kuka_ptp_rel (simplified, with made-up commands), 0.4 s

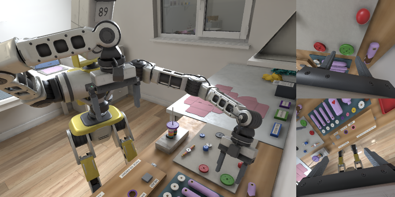R joints 129 17 -98 84 -53 98 -113, 402 -36 1106, 0 0 -100, 0 -100 0, 110. L joints 76 38 -75 52 -78 78 -70, 590 260 822, 8 -43 -90, 98 18 0, 61. Torso joints 327. Base. Camera 847 -198 1369, -77 45 -45, 53 84 -6

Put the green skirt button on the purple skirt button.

L: PTP_REL {A1 -1.43, A2 -0.46, A3 -0.09, A4 -0.96, A5 -0.12, A6 -1.31, A7 -1.12}
